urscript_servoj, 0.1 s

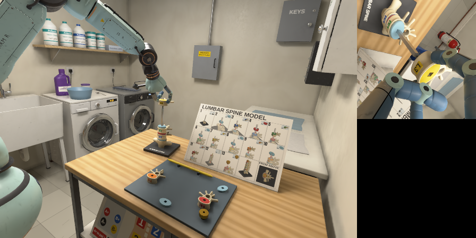R joints 29 24 94 31 33 -48, 581 -254 1111, 52 -1 -85, 85 -6 52, 45, tips 0 28 102, 28 14 147, -28 16 147. Torso joints 317. Base. Camera -236 -671 1314, 89 35 -30, 38 -92 6
servoj([0.5143, 0.4232, 1.6420, 0.5381, 0.5767, -0.8364])
rq_move(174)
set_thumb([0.000, 0.028, 0.102])
set_index([0.028, 0.014, 0.147])
set_middle([-0.028, 0.016, 0.147])
set_torso([0.317])
set_base([0.000, 0.000, 0.0000])

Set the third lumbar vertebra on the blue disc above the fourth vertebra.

servoj([0.5138, 0.4290, 1.6478, 0.5477, 0.5663, -0.8475])
rq_move(201)
set_thumb([0.000, 0.029, 0.102])
set_index([0.012, 0.013, 0.142])
set_middle([-0.012, 0.014, 0.142])
set_base([0.000, 0.000, -0.0002])
